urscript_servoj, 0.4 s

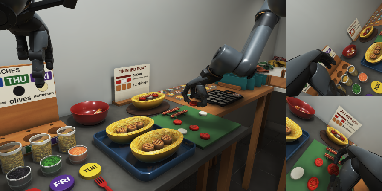R joints 53 65 -113 122 -2 -66 128, 414 -193 100, 0 0 -100, 97 -26 0, 15, tips 17 25 107, 26 67 109, 6 45 63, -14 42 57. L joints 68 112 -109 122 -5 4 86, 480 336 299, 16 -8 -98, -86 48 -17, 75, tips 17 -1 124, 28 -93 125, 6 -92 125, -13 -40 66. Torso joints 881. Base. Camera 15 506 392, 66 -68 -31, -72 -70 1
servoj([0.9269, 1.1396, -1.9809, 2.1224, -0.0371, -1.1571, 2.2407]) # right
rq_move(215) # right
set_thumb([0.017, 0.025, 0.107]) # right
set_index([0.026, 0.067, 0.109]) # right
set_middle([0.006, 0.045, 0.063]) # right
set_ring([-0.014, 0.042, 0.057]) # right
servoj([1.1827, 1.9514, -1.8990, 2.1369, -0.0826, 0.0733, 1.5053]) # left
rq_move(55) # left
set_thumb([0.017, -0.001, 0.124]) # left
set_index([0.028, -0.093, 0.125]) # left
set_middle([0.006, -0.092, 0.125]) # left
set_ring([-0.013, -0.040, 0.066]) # left
set_torso([0.881])
set_base([0.000, 0.000, 0.0000])

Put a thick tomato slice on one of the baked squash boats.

servoj([0.9843, 0.8543, -1.8904, 1.9864, 0.1627, -1.2763, 2.1989]) # right
rq_move(226) # right
set_thumb([0.018, 0.027, 0.106]) # right
set_index([0.026, 0.063, 0.107]) # right
set_ring([-0.013, 0.042, 0.057]) # right
servoj([1.1860, 1.9503, -1.9040, 2.1384, -0.0662, 0.0708, 1.4889]) # left
rq_move(56) # left
set_ring([-0.013, -0.040, 0.067]) # left
set_base([0.000, 0.000, 0.0001])
